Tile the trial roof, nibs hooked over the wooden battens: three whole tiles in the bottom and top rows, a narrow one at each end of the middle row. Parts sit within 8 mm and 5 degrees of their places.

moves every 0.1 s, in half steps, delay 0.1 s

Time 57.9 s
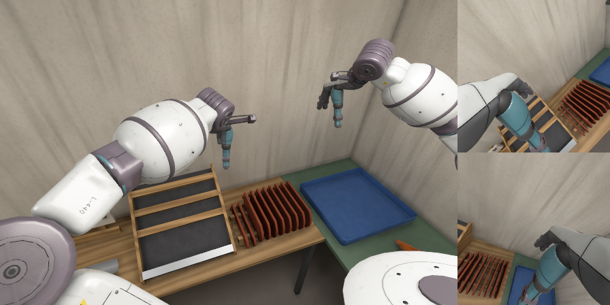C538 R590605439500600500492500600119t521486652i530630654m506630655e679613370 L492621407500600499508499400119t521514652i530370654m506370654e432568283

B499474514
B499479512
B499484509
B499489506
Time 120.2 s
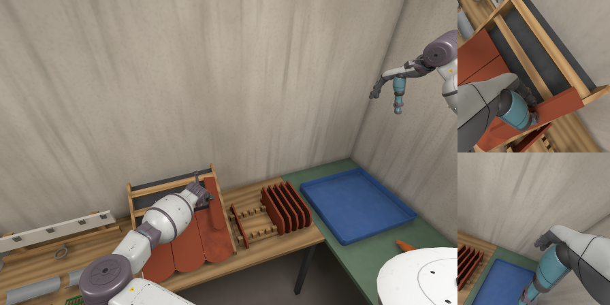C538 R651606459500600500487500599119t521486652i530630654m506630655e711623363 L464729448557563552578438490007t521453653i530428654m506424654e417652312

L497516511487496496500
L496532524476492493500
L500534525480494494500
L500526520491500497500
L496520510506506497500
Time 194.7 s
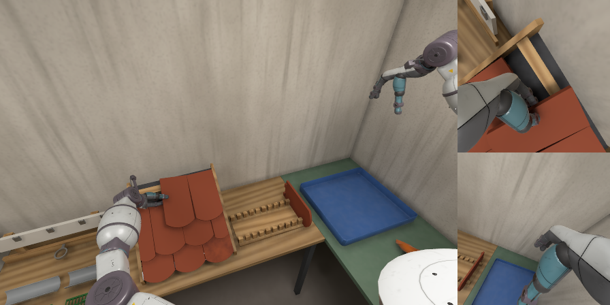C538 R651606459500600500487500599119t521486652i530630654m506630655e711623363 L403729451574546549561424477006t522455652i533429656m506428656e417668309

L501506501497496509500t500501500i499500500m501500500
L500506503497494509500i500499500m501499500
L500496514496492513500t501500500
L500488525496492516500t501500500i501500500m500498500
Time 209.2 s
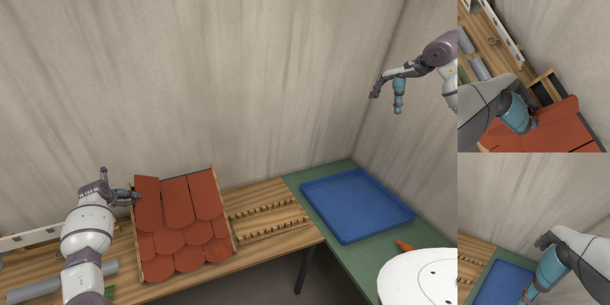C538 R651606459500600500487500599119t521486652i530630654m506630655e711622363 L379703432562559551574434486007t517461653i531436654m506432654e411658293

L490510504501502487500e506500523
L479526510500504475500
L472534514498502470500
L475534517500502472500
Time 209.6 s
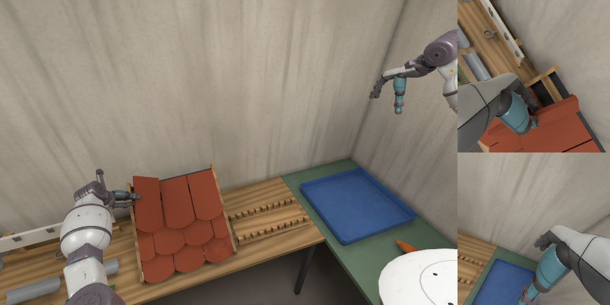C538 R651605459500600500487500599119t521486652i530630654m506630655e711622363 L376707433569552550566426486007t517461653i531436654m506432654e412658298

L476532516500502475500
L479528513500502475500
L487522510500502480500
L499520510
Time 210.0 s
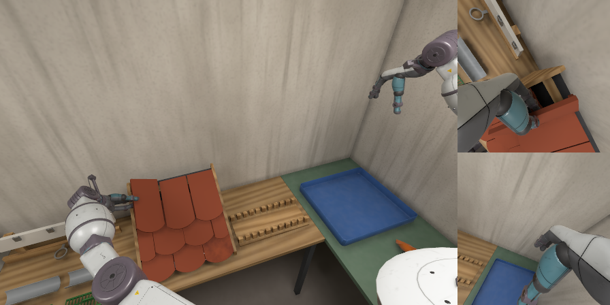C538 R651606459500600500487500599119t521486652i530630654m506630655e711622363 L371714436578540548552416485007t517461653i531436654m506432654e419663317

L500516508
L494512503503502500500e539502561
L497506500504504499500e537500556
Le520500531
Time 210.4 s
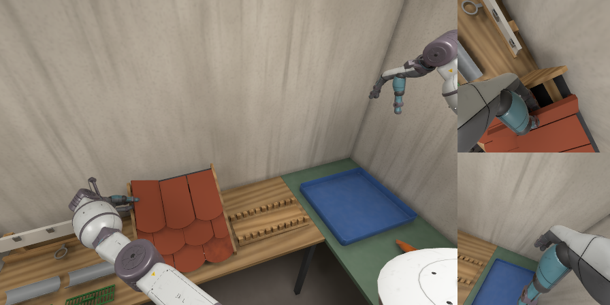C538 R651605459500600500487500599119t521486652i530630654m506630655e711622363 L370718438579538548551415483007t518461653i531436655m506432653e428665331

hold
hold
L500494500500500500500
L496498501500500506500t505473491i498517492m500508497e490500482
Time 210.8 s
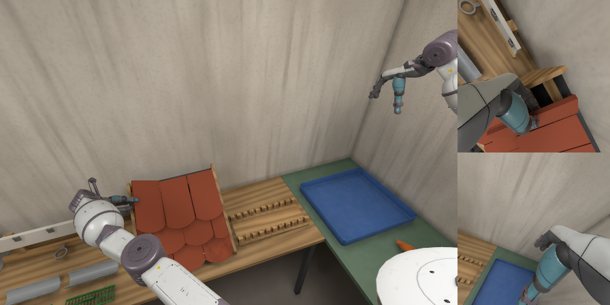C538 R651606459500600500487500599119t521486652i530630654m506630655e711623363 L370718438580538547550415483007t518461653i531436655m506432653e430665335

L494500506499502513500e479500465
L487512507503502517500e483504475
L483524511507502518500
L483534511509502517500
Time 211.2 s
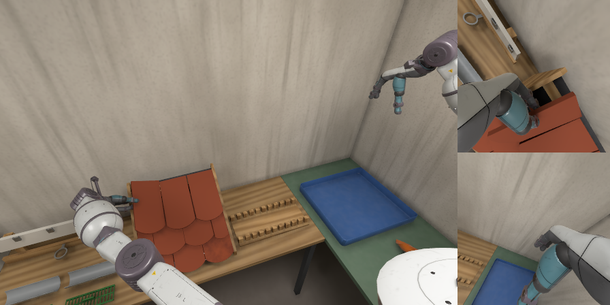C538 R651605459500600500487500599119t521486652i530630654m506630655e711623363 L368720439576545546558421482006t518460653i533435655m505432654e428665332

L489534511507500513500
L492528509506498508500t503477492
L496520504
L497510503
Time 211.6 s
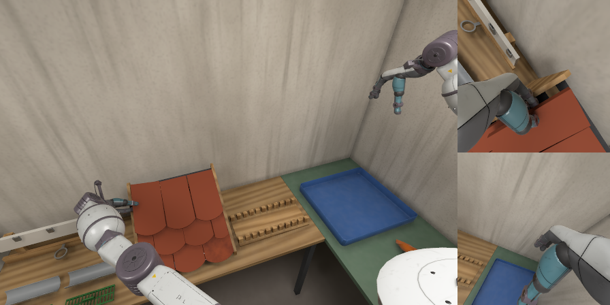C538 R651606459500600500487500599119t521486652i530630654m506630655e711623363 L366727441573549548564426478006t519457652i533432656m505431655e427669330

hold
Lt502480493i495522490m501511494
hold
L500502503499500504500t503485496i498517493m501509496
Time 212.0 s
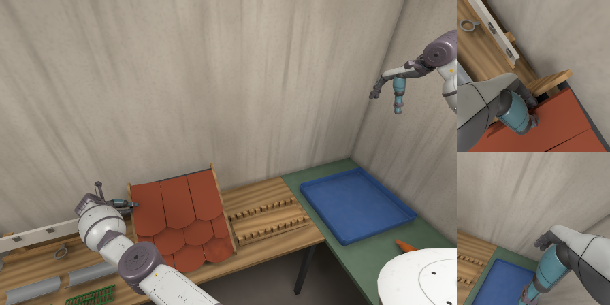C538 R651606459500600500487500599119t521486652i530630654m506630655e711623363 L366728441573549548564426478006t517457651i528431656m504430655e428669332

L499502501499498507500t504495499i505507498m501503499
L500502500499494510500t504500500i506500500m501500500
L501500501497494511500t503501500i503500500m500500499
L501498501499492513500t502501500i502501499m500500499
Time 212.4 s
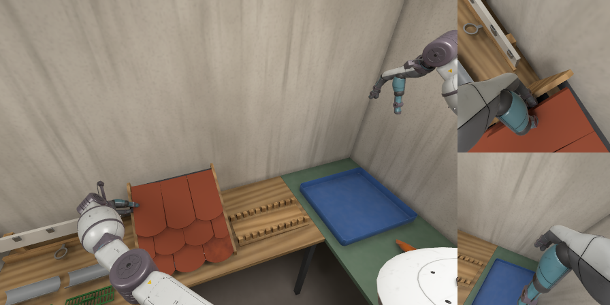C538 R651606459500600500487500599119t521486652i530630654m506630655e711623363 L365729441570553548567429480009t517458651i532429656m505429656e425669326

L506496503497490517500t501501500i501501499m500499499
L509494503496488521500t501502500i501499499m500497499
L504488504493486524500t502507501i500494499m500491499
L492484503493484524500t503513502i499487499m501488499
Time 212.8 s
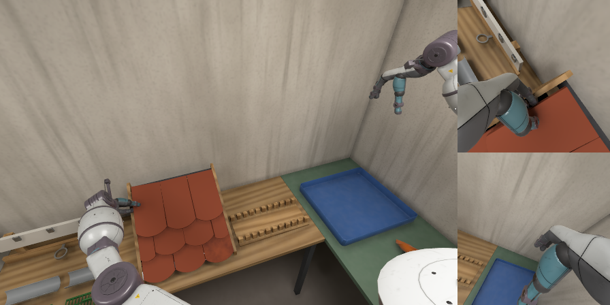C538 R651606459500600500487500599119t521486652i530630654m506630655e711623363 L366730441559563551577438488015t518461652i534425656m504426655e418667314

L470482499495486523500t503514501i498484498m501487498
L453480490494488520500t501512501i496484497m502484498
L453472473496492513500t500511500i496485497m502487499
L462462456t500511500i498492500m500491501e484476462
